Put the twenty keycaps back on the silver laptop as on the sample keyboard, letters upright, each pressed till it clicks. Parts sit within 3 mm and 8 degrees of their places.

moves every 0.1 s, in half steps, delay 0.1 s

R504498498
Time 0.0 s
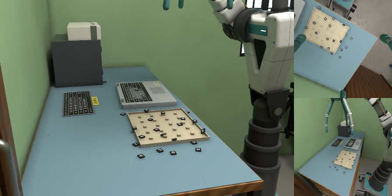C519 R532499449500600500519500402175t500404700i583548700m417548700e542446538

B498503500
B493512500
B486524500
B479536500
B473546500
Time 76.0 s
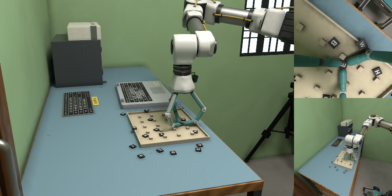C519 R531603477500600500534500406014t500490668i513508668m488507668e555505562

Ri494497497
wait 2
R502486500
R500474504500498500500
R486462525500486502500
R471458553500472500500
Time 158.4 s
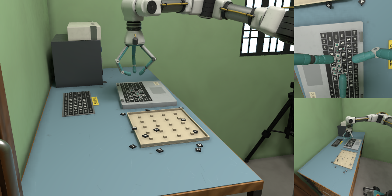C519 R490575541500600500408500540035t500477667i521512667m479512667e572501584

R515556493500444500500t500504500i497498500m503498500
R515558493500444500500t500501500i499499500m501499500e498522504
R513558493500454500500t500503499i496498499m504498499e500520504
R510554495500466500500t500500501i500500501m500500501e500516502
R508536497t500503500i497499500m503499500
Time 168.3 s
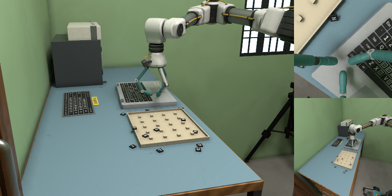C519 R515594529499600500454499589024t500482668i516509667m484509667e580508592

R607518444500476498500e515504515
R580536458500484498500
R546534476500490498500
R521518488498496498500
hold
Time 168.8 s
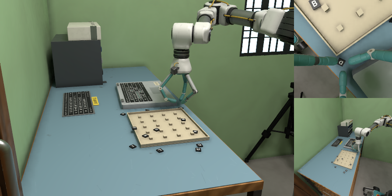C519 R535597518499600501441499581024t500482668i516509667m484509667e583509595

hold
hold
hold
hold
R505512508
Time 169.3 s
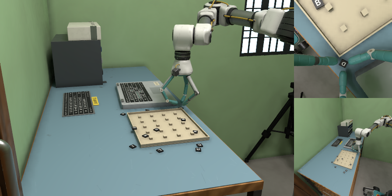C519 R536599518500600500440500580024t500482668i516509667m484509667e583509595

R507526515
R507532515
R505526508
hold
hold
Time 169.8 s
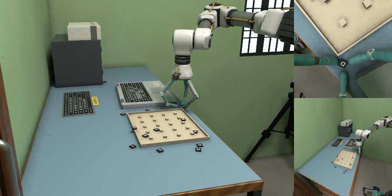C519 R537604520500600499441500580024t500482668i516509667m484509667e585512596

hold
Rt500503499i498499500m502499500
Rt500505499i496498500m504498500
Rt500505500i496498500m504498500
Rt500504500i496498500m504498500
Rt500505500i499500500m501500500
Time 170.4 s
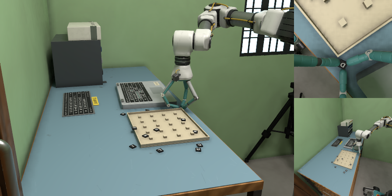C519 R537604520500600500440500580015t500488667i513507667m487507668e584512596

Rt500501499i498500499m502499499
R502500500t500502498i495498497m505497497
R502500500t500502498i494497497
Ri495497497
hold
Ri496497498
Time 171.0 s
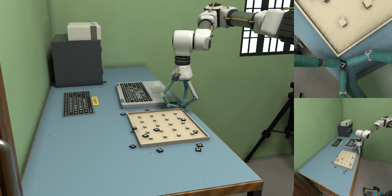C519 R537604520500600500440500580013t500489666i512507667m488507667e584512596

hold
hold
R502488498
R500476500502496500500
R490460505502478500500
R477450514500454500500
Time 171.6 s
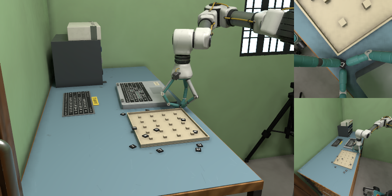C519 R537602520500600500439500580013t500489667i512506667m488507667e585512596

R460450524500426500500e506484503
R449458533500406500500e504486502
R443472535500394500500e500490498
R441486538500390500500t500503498m503497498e496496496
R439494538500388500500
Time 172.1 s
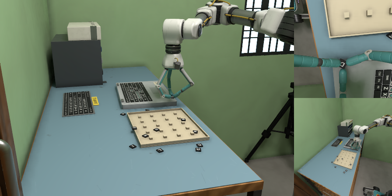C519 R527594526500600500405500531013t500489667i512506667m488507667e585509596

R439496538500388502500
R441496536500388502500
R441498538502388502500e487500491
R441498538502388502500e483494488
R439498538502386502500
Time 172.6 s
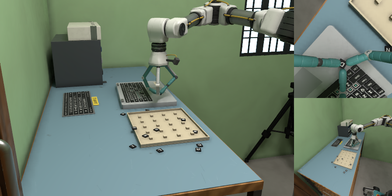C519 R513594535500600500413500451013t500489666i512506667m488507667e583509595

R441496538500386500500
R441496538500386500500
R441496536500388500500
R443500535500392502500e476502480
R452508529500410502500e476502480
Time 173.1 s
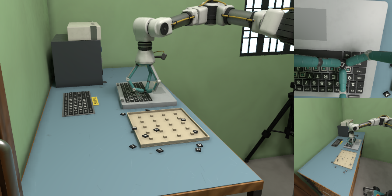C519 R500594543501600500478500402013t500489666i512506667m488507667e578509591

R466514521500432502500
R483514512502460502500
R492506505
hold
Rt500504497i497497498
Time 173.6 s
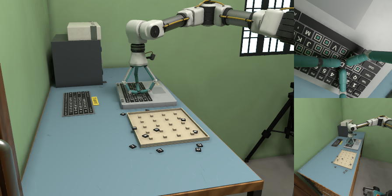C519 R494596547500600500517500402013t500489666i512506667m488507667e575509588

R504498498500500500500
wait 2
R502496498
hold
R502500498500498500500
R504506496498492500500
R504510496498490500500
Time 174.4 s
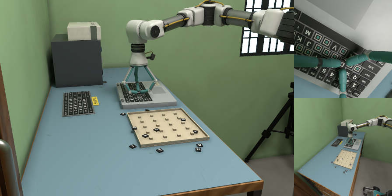C519 R494597547500600500518500402013t500489666i512506667m488507667e575509588

R504510498m502497499
R502508498t500502499i498499499m501498499
Rt500501500i500500501m501500500
Rt500499500i501501500m500501500
Rt500498500i502501500m499502500
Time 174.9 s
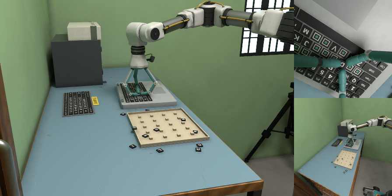C519 R494599547500600499522499402013t500489666i512506667m487506667e575510588

Rt500497500m498501500
Rt500497501i501501500m498501500
Rt500497501
Rt500498501
R502492500
R502486504t500499501
R502482504
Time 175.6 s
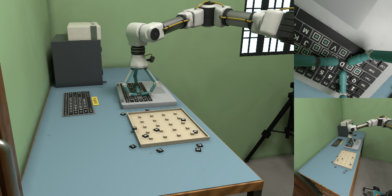C519 R494599546500600499522499402020t500484667i514508667m485508668e575510588

hold
hold
hold
R502498500t500503500i497499500m503499500
R502498500502500502500t500505500i496498500m505498500
R502500500t500505500i496498500m504498500
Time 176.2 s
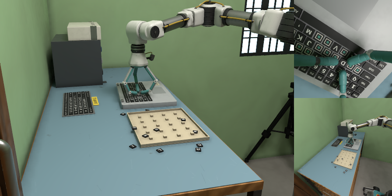C519 R494597547500600499522499402019t500484668i514508667m486508667e575510589

R504502500t500505500i496498500m504497500
R504506500t500505500i496498500m504497500
R502510500t500505500i496497500m504497500
R502512500500502500500t500505500i496497500m504498500
R502514500500504500500t500505500i496498500m504498500
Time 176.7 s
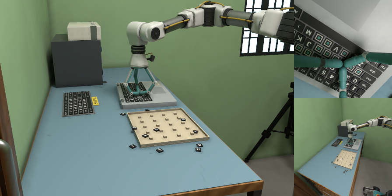C519 R494599548500600500522500402002t500493668i507504667m493504667e576510589

R504518500500506500500t500501500i498499499m502499499
R504524500500508498500t500504498i495497497m505497497
hold
R504522500
hold
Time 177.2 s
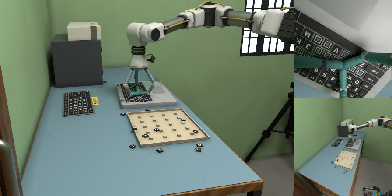C519 R494599548499600500518500402000t500495666i505503666m495503666e575511589

hold
R506498499
R508478495502496500500e506488503
R520464476500482500500t500499500i499500499m501499499
R538456452500464500500t500492501i505503500m495503500
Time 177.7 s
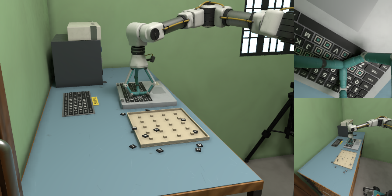C519 R494599548500600500519500402000t500495667i505503667m495503667e575511589

R557466420500442500500t500487500i510506500m490505500
R569482401500426500500t500489501m491505501
R576494388500418500500e493492493
R580496386500414500500m498501500
R580496386500414500500
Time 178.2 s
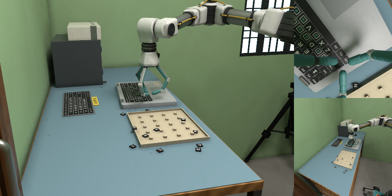C519 R506594530500600500561500421023t500482667i515509667m485509667e576508589

R580498384500412498500
R578498386500414498500e469494469
R578498386500414498500e467488465
R578498386500414500500e464490461
R576500390498416500500e462494453
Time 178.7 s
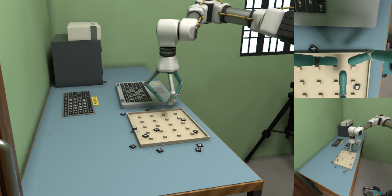C519 R523594505500600501597500475024t500481667i515509667m484509667e571506583

R564514408498430498500e464498455
R548528431500448498500e471506467
R529528461500470498500
R514514483
R506502495
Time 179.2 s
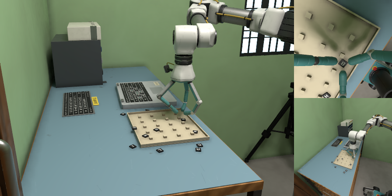C519 R534598489500600501598500517024t500481667i515509667m484509667e563505574

hold
hold
R505514493498504502500
R509528489498508502500
R511534491
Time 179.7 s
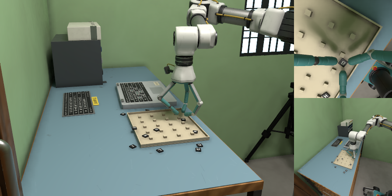C519 R534599489500600500599500517024t500481667i515509667m484509667e563506574

R507526493
R504514498
hold
hold
Rt500503500i498499500m502499500
Rt500505500i496498500m504498500
